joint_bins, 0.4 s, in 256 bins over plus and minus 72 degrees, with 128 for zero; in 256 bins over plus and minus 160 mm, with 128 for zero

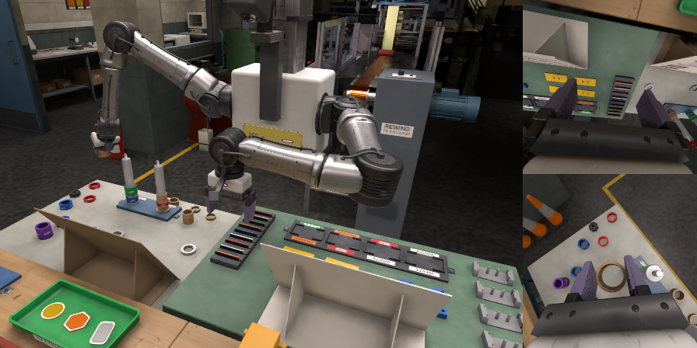R joints -19 129 -59 116 55 -42 -17, 133 -733 305, -29 -64 -71, -91 41 -1, 44. L joints 87 25 -83 111 89 -96 86, 446 44 388, 0 0 -100, 0 -100 0, 94. Torso joints 466. Base. Camera 1111 425 865, -82 -37 -44, -42 91 2

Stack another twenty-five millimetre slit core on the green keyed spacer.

130 128 119 135 145 125 139 93 128 128 128 128 128 128 128 255 128 128 128 128
